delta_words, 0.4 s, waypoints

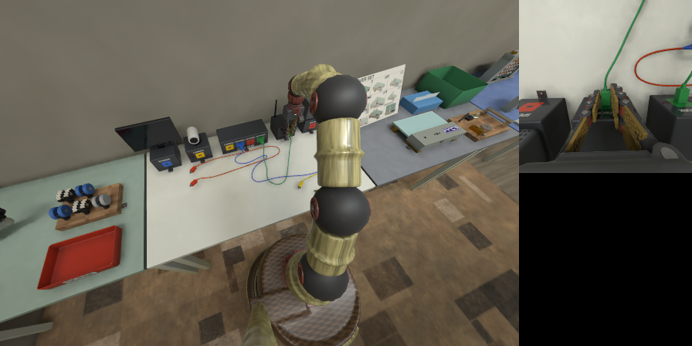R 163 691 705, 0 100 0, -94 0 -34, 22. Base. Camera 746, 0 84 54, 100 0 0

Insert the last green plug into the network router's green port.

R right 1 down 1 near 3 tipaway 0 open 1 B500500500
